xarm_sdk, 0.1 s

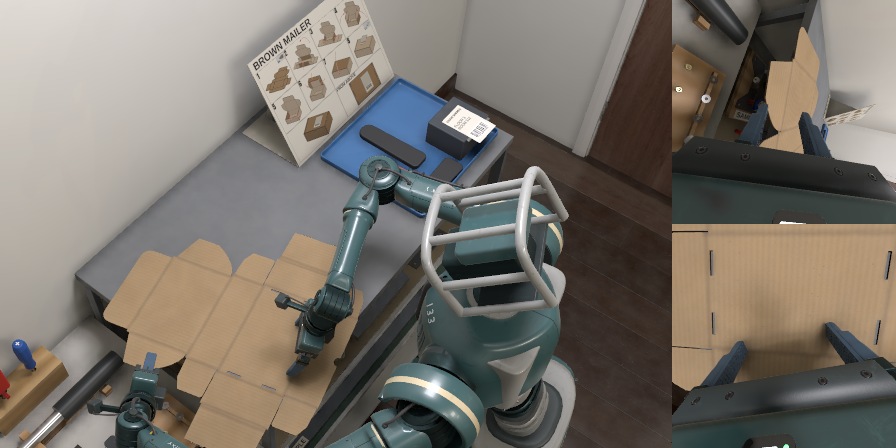R 387 98 17, 34 13 -93, 36 -93 0, 110. L 625 301 44, 45 -75 -50, 1 -55 84, 44. Base. Camera -82 859 1666, 27 -53 -80, -88 -47 2
right.set_servo_cartesian([387.1, 98.0, 17.4, 179.9, -21.1, 21.0])
right.set_gripper_position(849)
left.set_servo_cartesian([625.1, 301.0, 44.2, 120.6, -13.6, 23.0])
left.set_gripper_position(342)
base.move(0.0, 0.0, 0.0)

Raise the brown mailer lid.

right.set_servo_cartesian([385.6, 96.5, 8.6, 179.6, -20.3, 21.1])
right.set_gripper_position(850)
left.set_servo_cartesian([635.2, 310.0, 14.9, 116.8, -11.2, 25.6])
base.move(-0.1, -0.1, 0.0)
